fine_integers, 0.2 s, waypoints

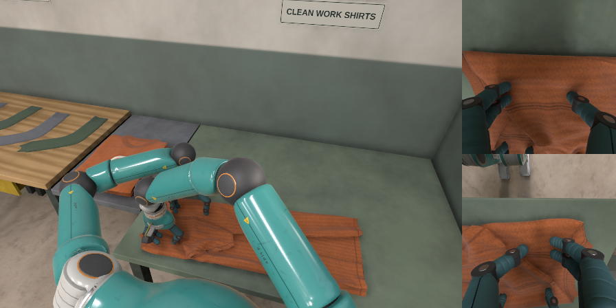R 371 238 28, 13 0 -99, -6 100 -1, 33, tips 0 -26 145, 12 25 146, -12 25 147. L 506 210 28, 1 -1 -100, 8 -100 1, 88, tips 0 53 145, 12 -52 147, -12 -52 147. Base. Camera -126 -111 787, 77 22 -60, 28 -96 0
37125,23842,2801,-964,30103,-19,3337,0,-2574,14506,1152,2458,14635,-1151,2488,14653,50558,20998,2829,31278,1200,180,8773,0,5295,14534,1152,-5173,14657,-1151,-5202,14688,0,0,0

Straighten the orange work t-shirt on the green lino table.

37127,23840,2498,-967,30104,-26,3305,0,-2606,14512,1152,2447,14641,-1151,2521,14663,50559,21006,2835,31280,1202,178,8835,0,5255,14518,1151,-5132,14641,-1151,-5210,14673,-5,0,0
